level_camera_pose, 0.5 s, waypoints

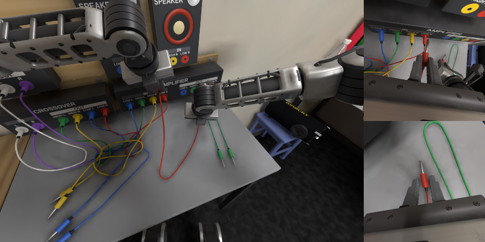R 69 427 385, 4 88 47, 100 0 -8, 23. L -71 255 355, 7 87 49, 97 -18 17, 12. Base. Head 0 49. Camera 1244, 0 75 66, 100 0 0
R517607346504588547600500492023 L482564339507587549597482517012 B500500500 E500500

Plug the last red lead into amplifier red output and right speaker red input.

R517607347503588547600500493000 L482564339507587549597482517000
